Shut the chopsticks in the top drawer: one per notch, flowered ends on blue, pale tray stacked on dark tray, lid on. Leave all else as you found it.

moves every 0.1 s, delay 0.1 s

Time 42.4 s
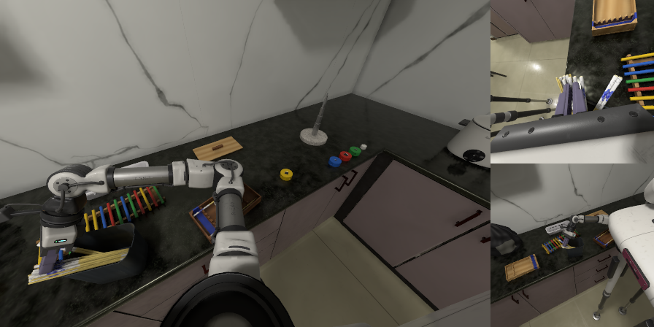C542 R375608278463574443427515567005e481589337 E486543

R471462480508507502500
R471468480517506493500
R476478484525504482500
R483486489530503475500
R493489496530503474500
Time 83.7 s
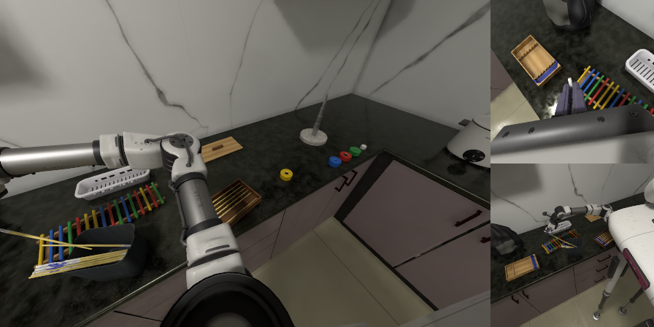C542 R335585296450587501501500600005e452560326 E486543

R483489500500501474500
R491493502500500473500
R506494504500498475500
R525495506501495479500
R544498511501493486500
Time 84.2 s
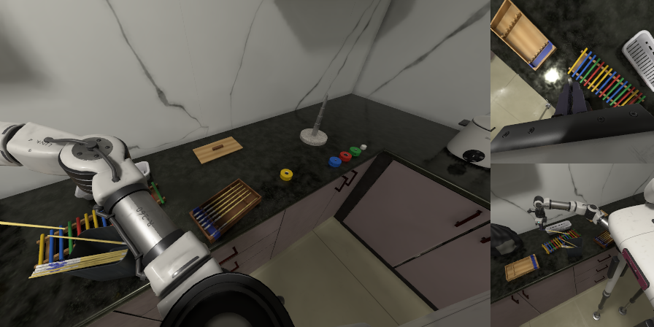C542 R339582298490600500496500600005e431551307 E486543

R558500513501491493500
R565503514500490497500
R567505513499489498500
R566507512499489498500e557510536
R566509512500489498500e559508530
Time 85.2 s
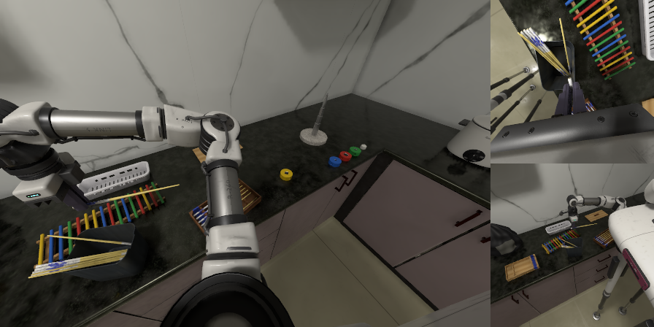C542 R402591310497600499461500592005e489554336 E486543

R561527511500490499500e566508500
R560530510500490499500
R557533510500491499500
R555537510500491499500
R553538510500491499500
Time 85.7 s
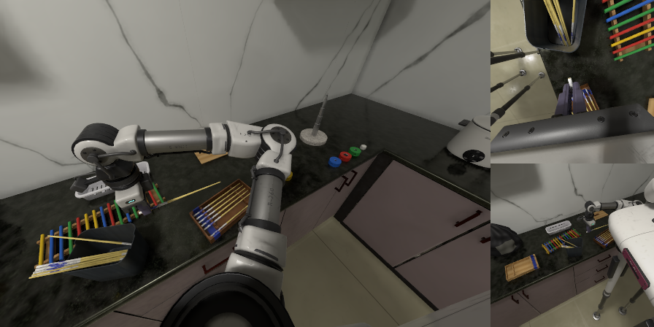C542 R435610317498600499444500583005e522564333 E486543

R550541509500492499500
R548543509501492499500
R546544509501492499500
R545543508500493499500
R537536506500494499500
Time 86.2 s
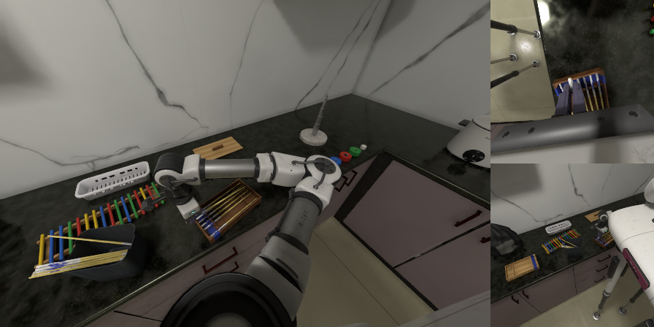C542 R458631321499600499434500575005e549580320 E486543

R526526505501495499500e525518479
R515515503e513510488
R507508501500499500500
hold
hold
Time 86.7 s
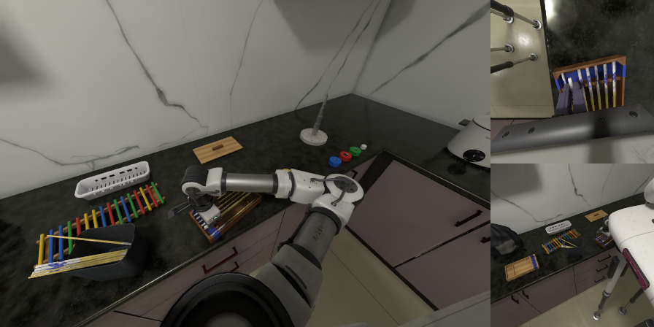C542 R466638323500600500431500572005e556584313 E486543

R500500501
hold
hold
R500506500
R500515500
R500518500
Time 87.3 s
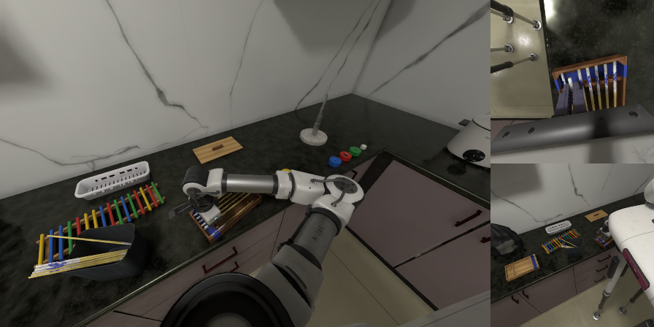C542 R466642323500600500431500572005e556586313 E486543

R500515500
R501512500
R501511500500500500510
R500508500500500500505
hold
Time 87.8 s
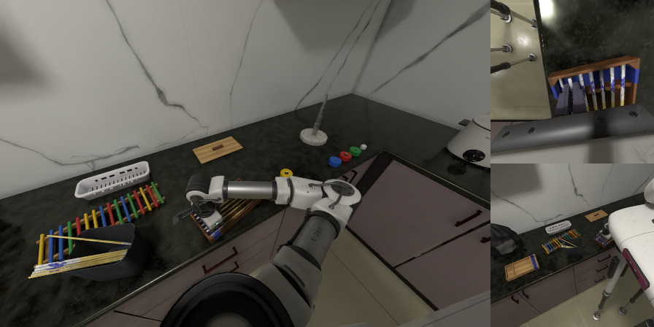C542 R466648323500600500431500572005e557589313 E486543

hold
hold
hold
hold
hold
hold
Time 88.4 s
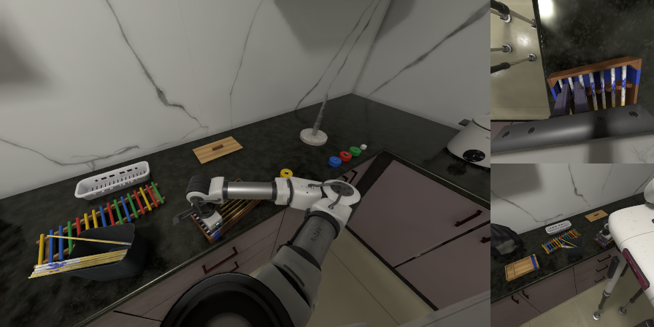C542 R466648323500600500431500572010e557589313 E486543

hold
R500487500
R500472501500500500504
R501458506500501500500e500483502
R503450512499502501500
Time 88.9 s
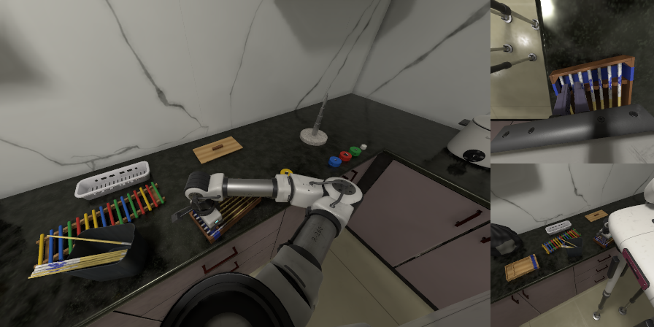C542 R466640323500600500431500572010e557584313 E486543

R505445519498503502500
R506443524498504502500
R508444531497505502500e501462497
R510449537497505503500e501462495
R512459545497507504500e499475497
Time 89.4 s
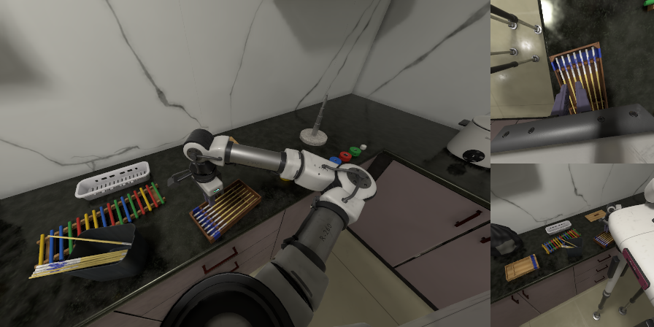C542 R469611335496600496436500577014e557568312 E486543

R513471550497508505500
R511485545497507504500
R508494533498505503500
R504499518
hold
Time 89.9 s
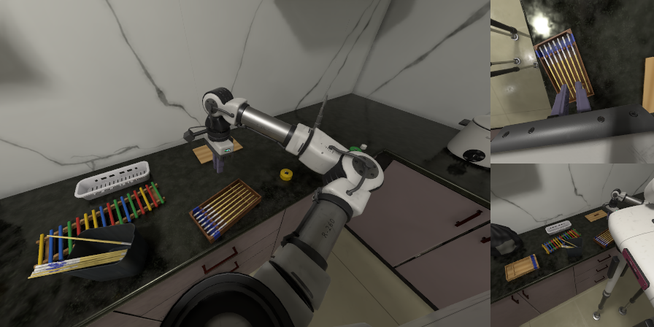C542 R474600356488599492444500583014e555566313 E486543

hold
hold
hold
B499502500
B498506499
B496510498
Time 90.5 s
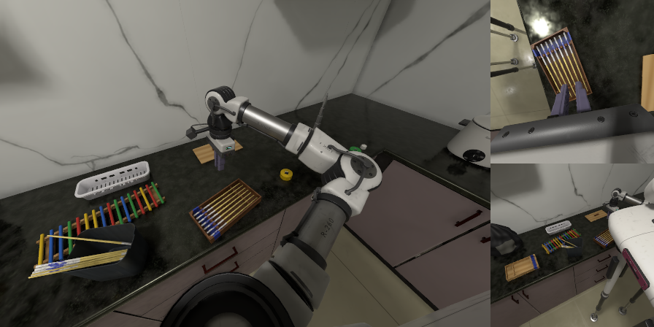C542 R474600357488599492445500583014e555566313 E486543

B495513498
B494515498
B494518497
B493521497
B491525496
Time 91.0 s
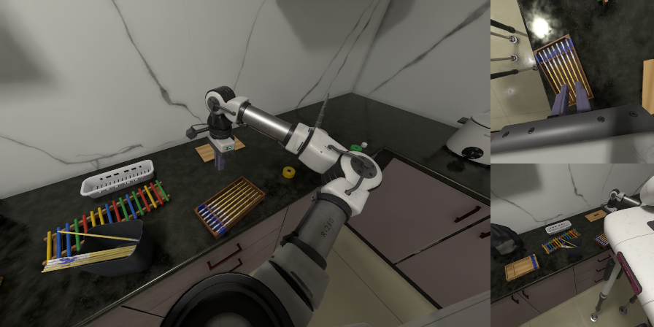C542 R474600357488599492445500583014e554566313 E486543

B490527496
B489530495
B489532495
B488534495
B487536494
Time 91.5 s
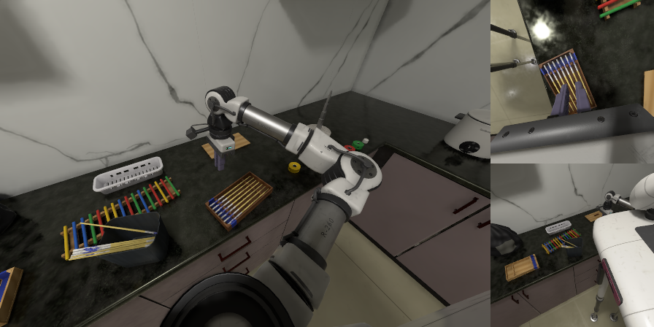C542 R474600357488599492445500583014e555566313 E486543

B486538494
B486540494
B485542494
B485544493
B484545493
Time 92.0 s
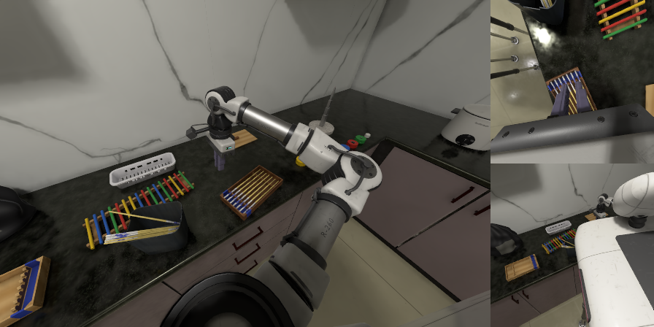C542 R474600357488599492445500583014e554566312 E486543

B484545493
B483546493
B483547492
B483547492
R500500500 B484547493
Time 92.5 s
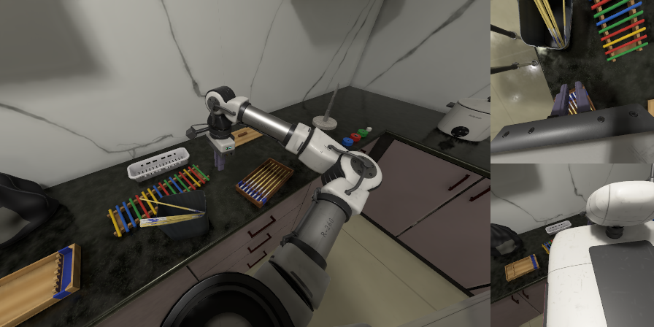C542 R474600357488599492445500583014e556566314 E486543

B484547493
B483547493
B483546493
B484545493
B484544493
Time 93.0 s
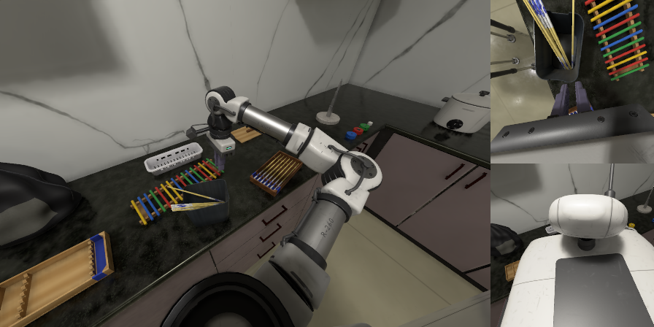C542 R474600357488599492445500583014e554566312 E486543

B485543493
B485542493
B486541494
B486539494
B487536494
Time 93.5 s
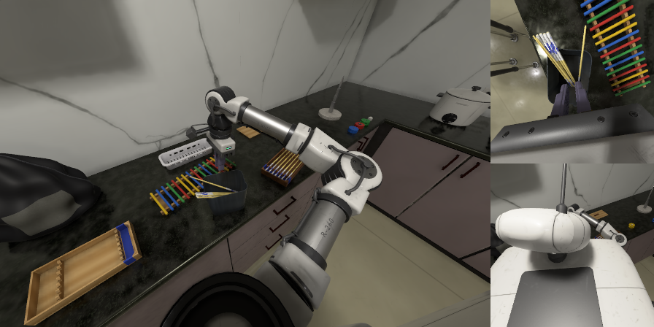C542 R474600357488599492445500583014e554566312 E486543

B488534494
B488532495
B489530496
B490527496
B492524496
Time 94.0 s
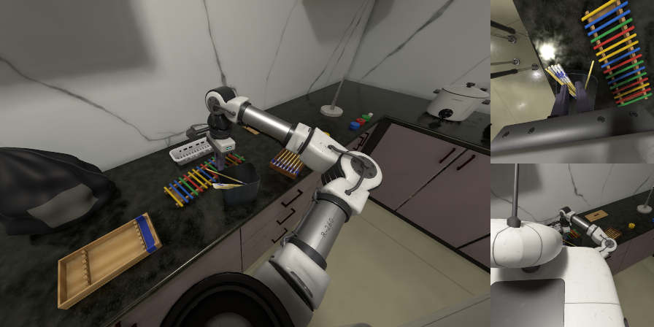C542 R474600357488599492445500583014e556566314 E486543

B492522496
B493519497
B494516498
B496512498
B497509499
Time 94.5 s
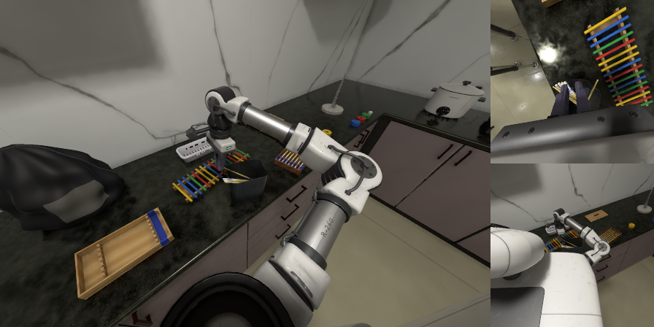C542 R474600357488599492445500583014e556566314 E486543

B498506499
hold
hold
hold
R502487505e498480497
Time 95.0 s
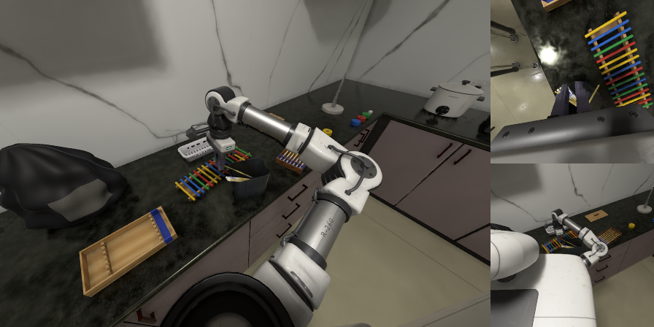C542 R474600357488599492445500583014e555566313 E486543

R503472510e495469497
R506461518e490471501
R507461525
R508472528
R507487524
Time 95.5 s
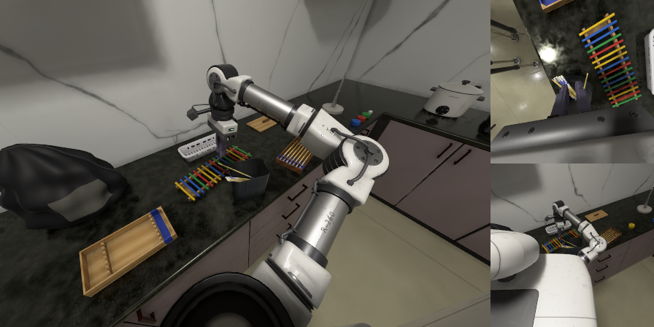C542 R477584367488599492444500583014e550553315 E486543

R505496515
R502499507500500500500
hold
hold
hold
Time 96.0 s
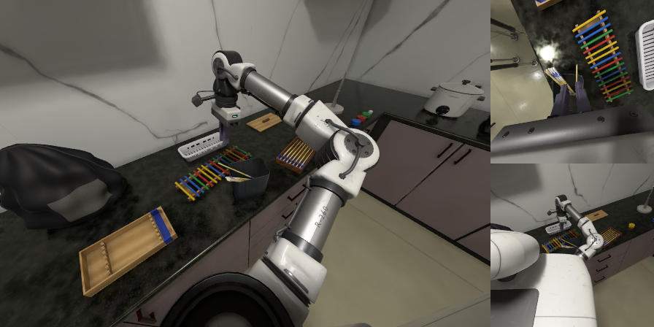C542 R478583371488599492444500583014e549553316 E486543

hold
R500514503493500510500e506506497
R501527507487500520500e511526499
R503536510482500527500e510549505
R502537510481500529500e505559508
R502532509483500526500
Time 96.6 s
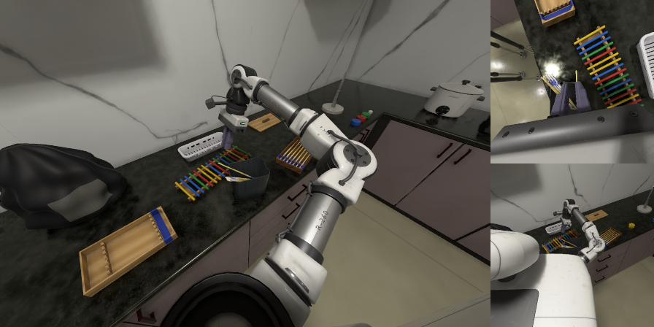C542 R479596374456585470444500583014e552570317 E486543

R502524507487500520500
R501514504492500512500
R500507502497500505500
R500501500499500501500
hold
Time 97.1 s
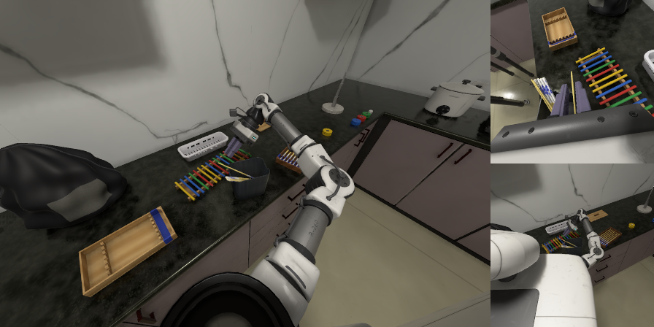C542 R480603376440569460444500583014e551581318 E486543

hold
hold
R494510495502510497500
R489518489503519495500
R488519488502516497500
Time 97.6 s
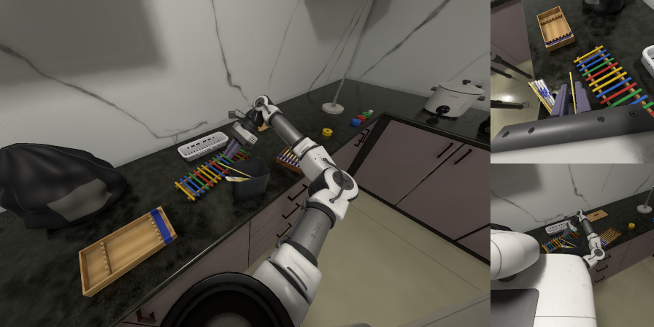C542 R477607373438573471458500591014e556583314 E486543

R488515492501508499500
R490513496
R493509497500501500486
R496504498
hold
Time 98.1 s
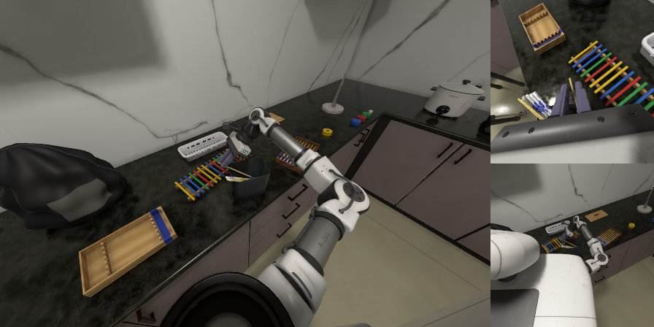C542 R473612371437573474462500593014e559586311 E486543

hold
hold
hold
hold
hold
R493489497
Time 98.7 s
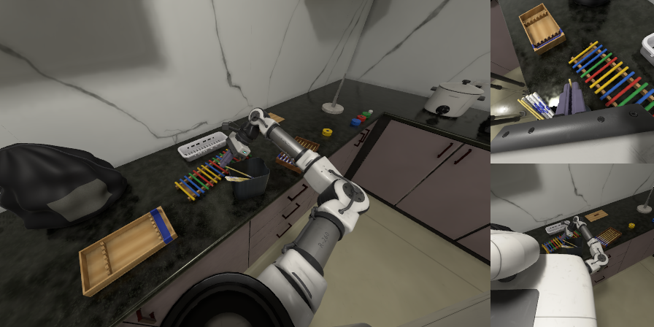C542 R473612371437573474462500593003e559586311 E486543

R484476494
R473465490501500498500
R467461487502500495500
R468467487507500483500e482446514
R474478489512500470500
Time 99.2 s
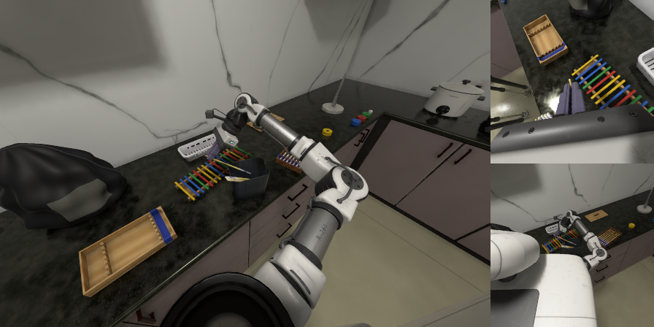C542 R460596366446581478462500593003e553572316 E486543

R479486489515499462500
R480490486515499463500
R473494473509497473500e456463514
R464498459501495485500e463489516
R459502451496494493500e467498516
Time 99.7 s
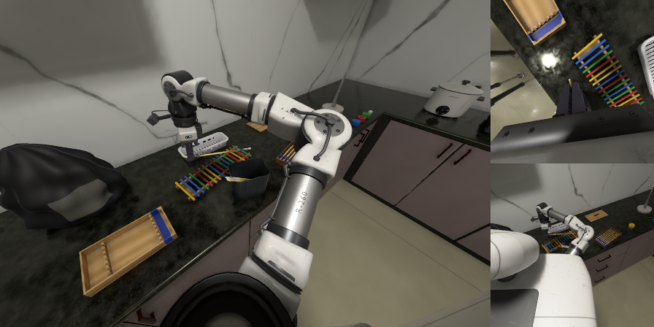C542 R446592354495600494459504591003e533546324 E486543

R458504448495494495500
R458507447495494496500
R459511448495494496500
R459515449494495497500
R459518450494495497500
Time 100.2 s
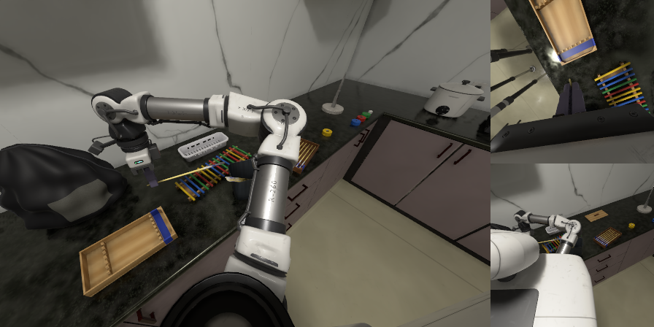C542 R422597324505599484450516585003e512544330 E486543

R461523451495494496500
R462527452496494496500
R463532454496495497500
R465536457496496497500
R467540460496496497500
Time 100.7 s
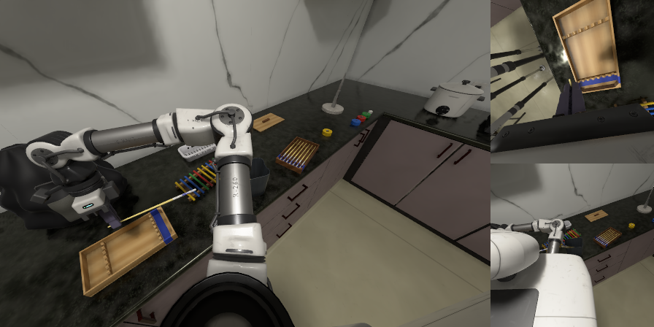C542 R403614300515596478444527578003e485550334 E486543

R469543461496496497500
R471545463497496497500
R473544467498496497500
R479535474498497498500
R485524482498498499500
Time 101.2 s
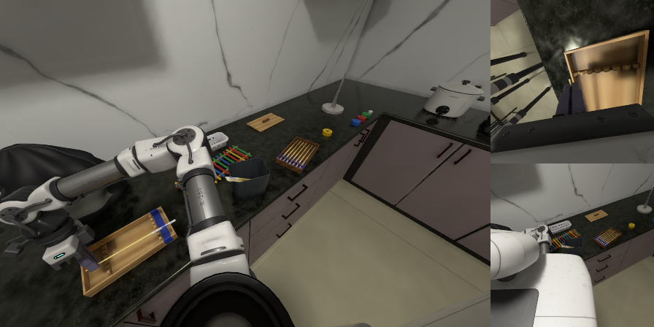C542 R390634284522594475440533573003e462563332 E486543

R492513490
R497506496
R499502499
hold
hold
hold
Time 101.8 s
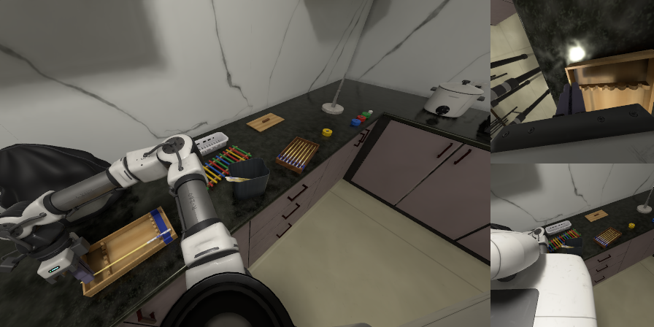C542 R388637281522594474440534572003e458566331 E486543

R498508500500499500500
R495516500
R496517499
R498513499
R500511499
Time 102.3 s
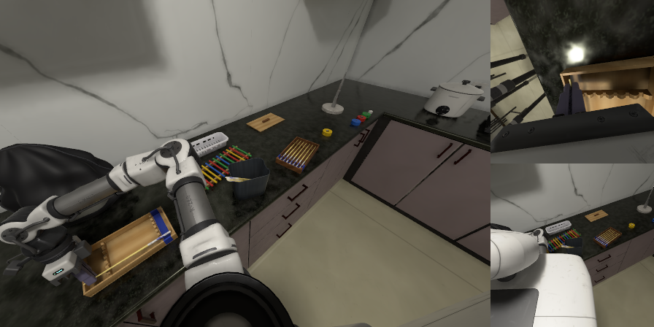C542 R386644281522594474439534572003e456569330 E486543

R500510499500500500510
R500506499500500500507
hold
R501500500
hold
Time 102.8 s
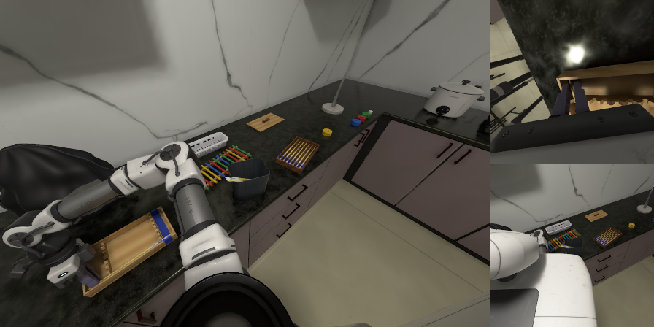C542 R386646280522594474439534572013e456571330 E486543

hold
hold
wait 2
R498487502
R498472504500500500505
R505461511501499501500
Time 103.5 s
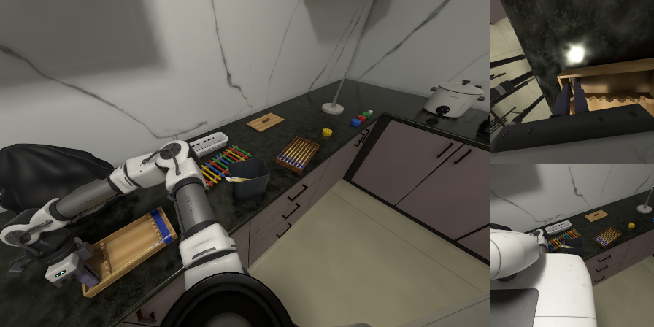C542 R386639282522594474439534572009e456568330 E486543

R516457517
R526455524501498501500
R534456528501498501500e542470507
R538458531502497502500e548472506
R540459532502497502500
